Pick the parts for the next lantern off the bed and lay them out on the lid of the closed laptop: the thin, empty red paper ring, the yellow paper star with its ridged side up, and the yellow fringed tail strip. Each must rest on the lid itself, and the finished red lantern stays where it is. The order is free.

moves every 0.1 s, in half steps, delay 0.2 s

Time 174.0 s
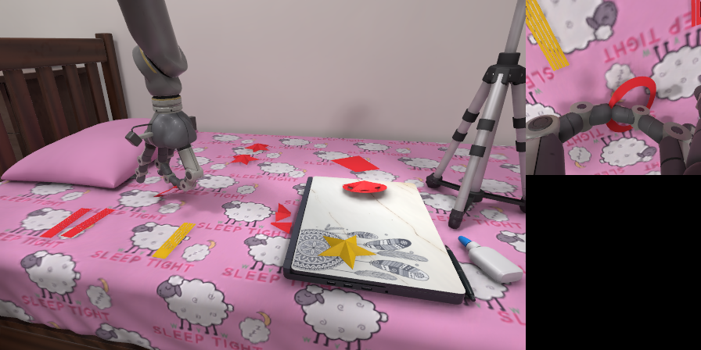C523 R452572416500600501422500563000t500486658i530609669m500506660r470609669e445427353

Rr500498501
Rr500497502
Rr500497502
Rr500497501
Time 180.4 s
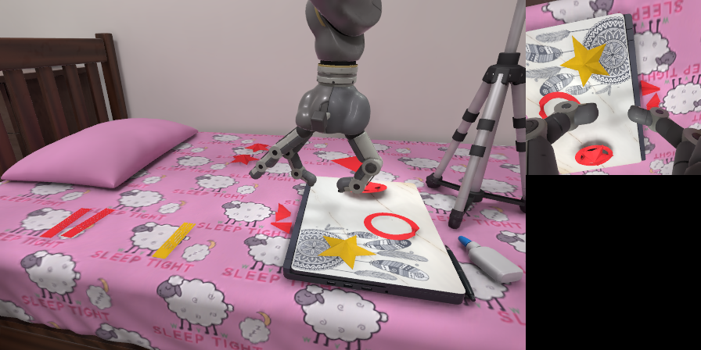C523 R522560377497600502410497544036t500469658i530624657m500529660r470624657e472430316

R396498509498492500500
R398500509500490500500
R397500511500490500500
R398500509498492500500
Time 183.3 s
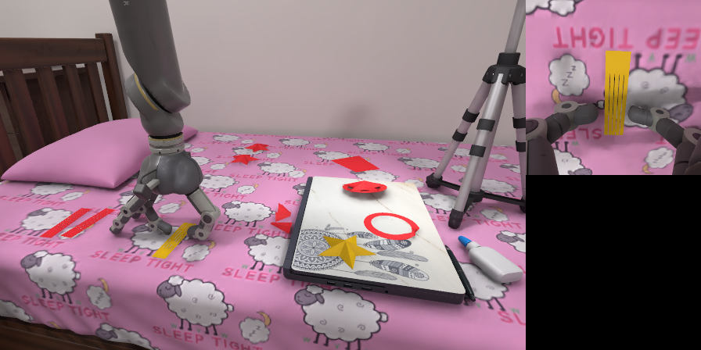C523 R458588384500600500404500528036t500469657i530624657m500529659r470624657e454427345

Rt500505500m500496500
Rm500495500
hold
Rt500497501m500496501
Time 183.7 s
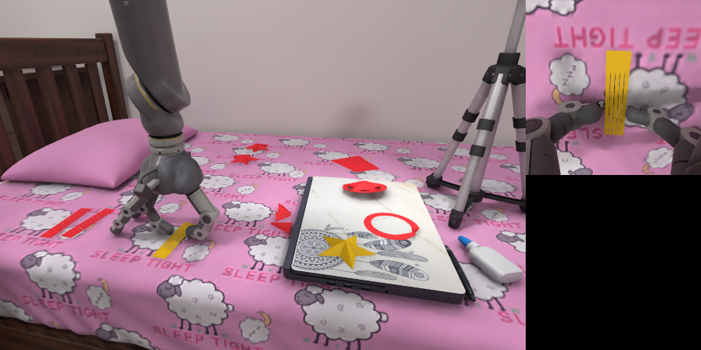C523 R458588384500600500404500528027t500474657i530624657m500524659r470624657e454427345

Rm500496501
Rm500496501
Rm500496501
Rm500496501
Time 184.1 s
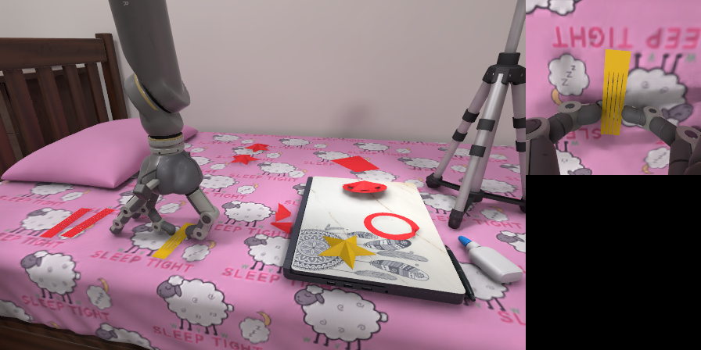C523 R458588384500600501404500528023t500473657i530624657m500519660r470624657e454427345

Rm500496501
Rm500495500
Rm500495500
Rm500496501
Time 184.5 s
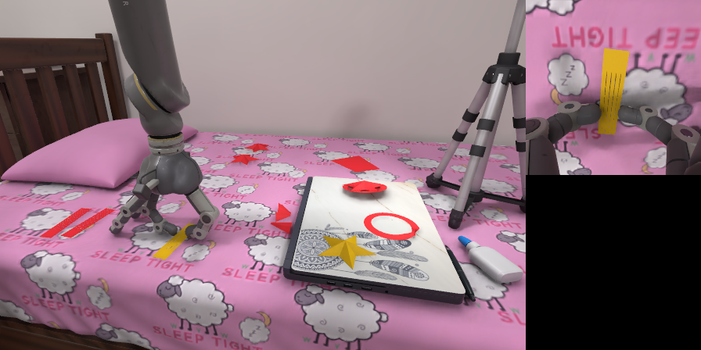C523 R458588384500600501404500528019t500473657i530624657m500514660r470624657e454427345

Rm500496501
Rm500496501
Rm500496501
Rm500496501
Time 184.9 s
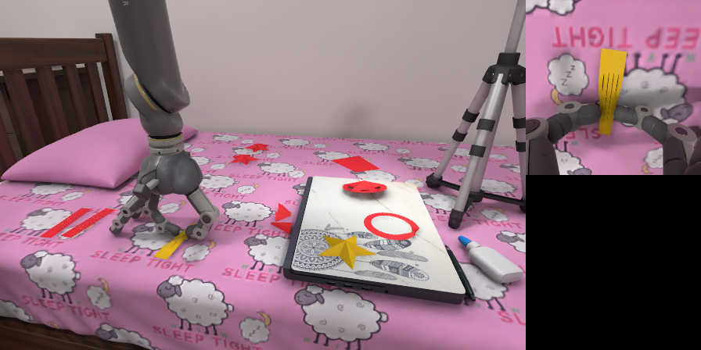C523 R458588384500600501404500528013t500473657i530624657m500509660r470624657e454427345

Rm500496501
Rt500502500m500499500
Rt500506500i500498502m500498499r500498502
Rt500506500i500494505m500497499r500495504
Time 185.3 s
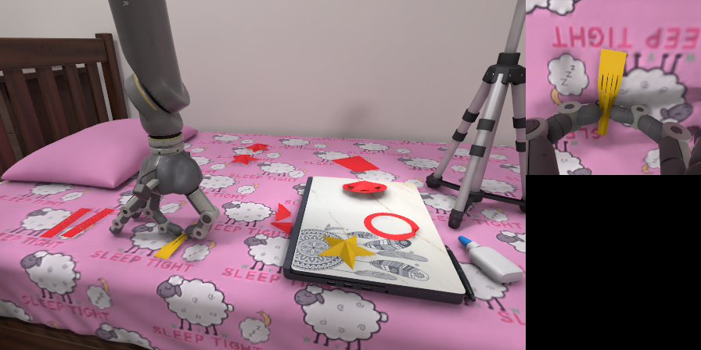C523 R458588384500600501404500528009t500473657i530624657m500505660r470624657e454427345

Rt500505500i500493506m500497499r500494505
Rt500504500i500492506m500497499r500493506
R500496498t500503500i500492506r500493505
R502486498t500503500i500492506m500498500r500492506
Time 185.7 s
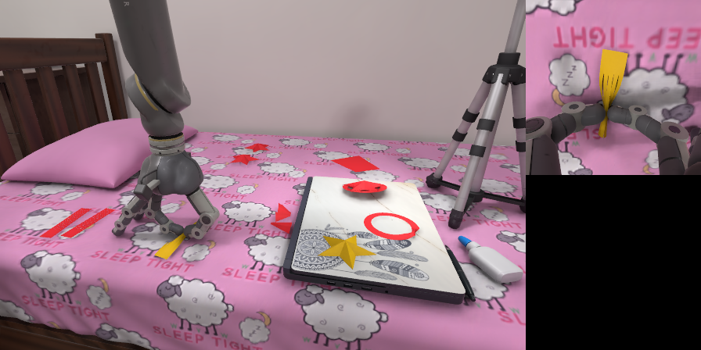C523 R458588384500600501404500528000t500479657i530620661m500502658r470620661e454428345

R502474500t500503500i500492506m500498500r500492506
R500460500i500492505m500497500r500494504
R502450502t500503499i500493505r500493504
R506446501r500495503
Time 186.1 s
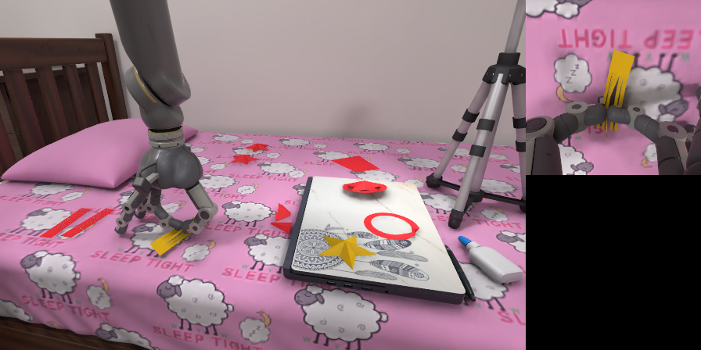C523 R458582384500600501404500528000t500481657i530610668m500501659r470611667e453424341

R510450501t500503499r500497502
R514458502
R512470502
Ri500500499
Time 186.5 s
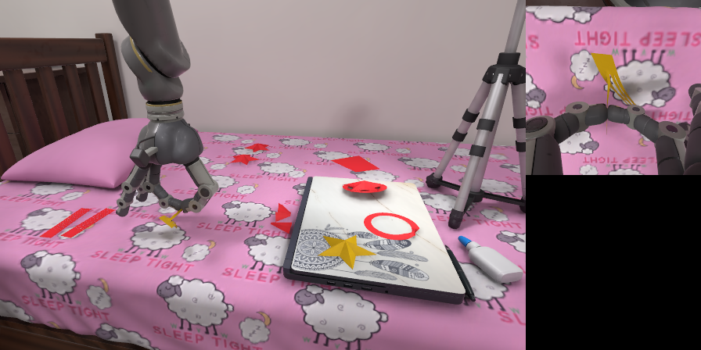C523 R461570384500600501404500528000t500482657i530606671m500501659r470606670e451417333

hold
Ri500499500
hold
hold
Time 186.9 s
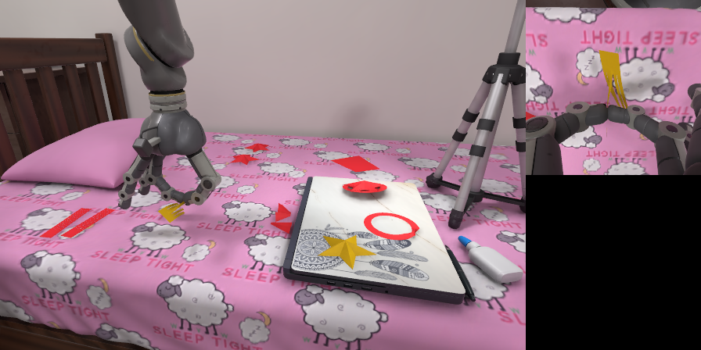C523 R461570384500600500404500528000t500482657i530605671m500501660r470606671e451417332

hold
Ri500501500
hold
hold
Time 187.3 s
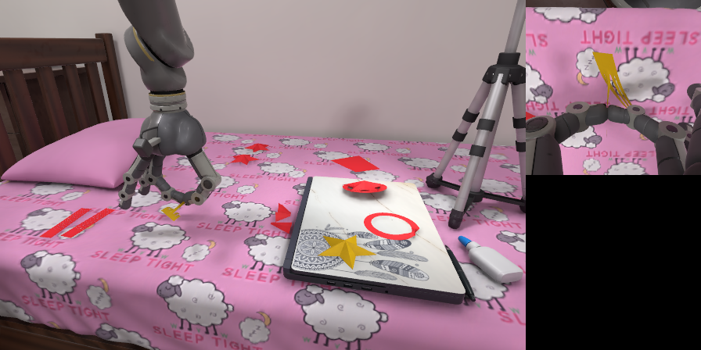C523 R461570384500600500404500528000t500482657i530605671m500501660r470606671e451417332

hold
hold
hold
hold
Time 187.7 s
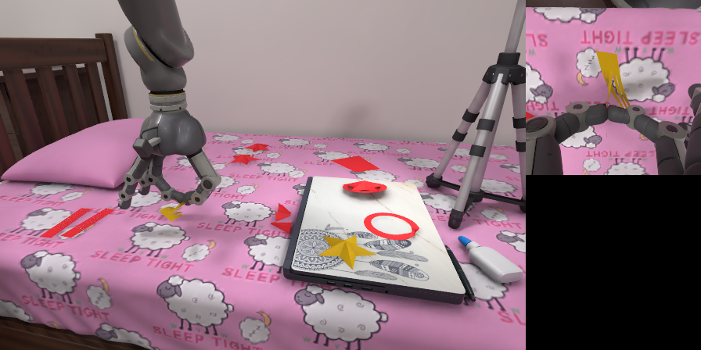C523 R461570384500600500404500528000t500482657i530606671m500501660r470606671e451417332

hold
hold
hold
hold
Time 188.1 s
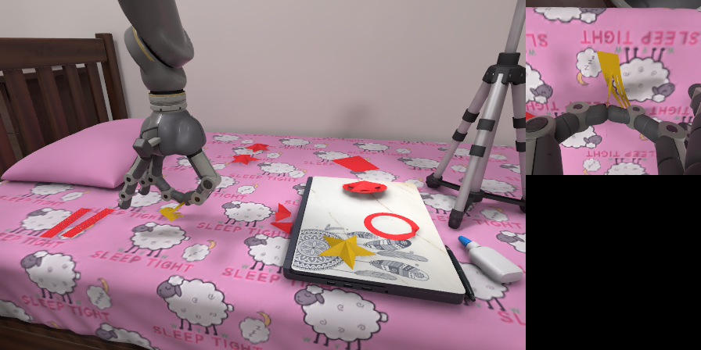C523 R461570384500600500404500528000t500482657i530606671m500501660r470606671e451417332

R521488503
R543476506
R564470507500504502500
R578472509500508502500
